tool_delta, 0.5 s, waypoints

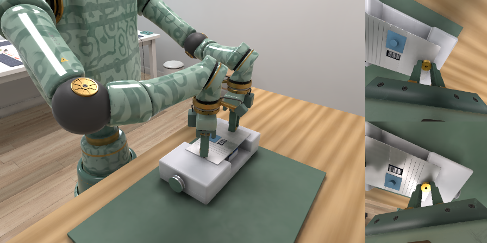R 59 413 555, 0 100 0, -6 0 -100, 22. L 161 414 679, 0 100 0, 48 0 88, 22. Base. Camera 513, 0 51 86, 100 0 0

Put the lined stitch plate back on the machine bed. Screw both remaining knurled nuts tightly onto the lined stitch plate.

R499500500500500626489 L500501501500500625489 B500500500
